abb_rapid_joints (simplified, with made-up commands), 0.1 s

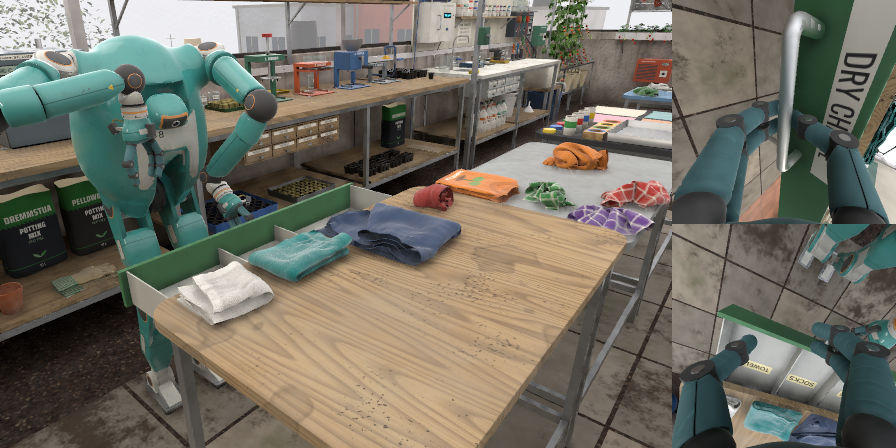R joints 70 60 -54 136 87 -99 -32, 306 -160 955, 0 0 -100, -50 87 0, 60, tips 0 -39 145, 12 38 146, -12 38 146. L joints 86 11 -142 116 -164 92 167, 338 121 703, 75 5 -66, 66 4 75, 0, tips 0 11 144, 12 -6 146, -12 -6 146. Torso joints 482. Base. Camera 1474 -659 1317, -64 66 -39, 72 70 -1
T_ROB_R: MoveAbsJ [70.0,60.3,-53.5,136.1,87.4,-98.7,-31.5], v10, fine, tool0;
T_ROB_R: g_MoveTo 59.9;
T_ROB_R: Set_thumb [0.0,-39.0,145.1];
T_ROB_R: Set_index [11.5,38.1,146.2];
T_ROB_R: Set_middle [-11.5,38.0,146.4];
T_ROB_L: MoveAbsJ [85.9,10.6,-142.3,115.6,-163.9,91.7,166.6], v10, fine, tool0;
T_ROB_L: g_MoveTo 0.0;
T_ROB_L: Set_thumb [0.0,11.1,144.4];
T_ROB_L: Set_index [11.5,-5.9,146.1];
T_ROB_L: Set_middle [-11.5,-6.1,146.1];
Set_torso [482.3];
Set_base [0.0,0.0,0.0];

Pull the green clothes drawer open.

T_ROB_R: MoveAbsJ [70.1,60.4,-53.4,136.5,87.5,-98.8,-31.2], v20, fine, tool0;
T_ROB_R: g_MoveTo 60.0;
T_ROB_R: Set_thumb [0.0,-38.7,145.1];
T_ROB_R: Set_index [11.5,39.2,146.1];
T_ROB_R: Set_middle [-11.5,38.7,146.7];
T_ROB_L: MoveAbsJ [83.7,9.1,-141.8,118.4,-163.4,95.9,167.2], v200, fine, tool0;
T_ROB_L: Set_thumb [0.0,-9.9,132.4];
T_ROB_L: Set_index [11.5,9.3,137.6];
T_ROB_L: Set_middle [-11.5,9.9,137.1];
Set_base [0.1,-0.1,0.0];
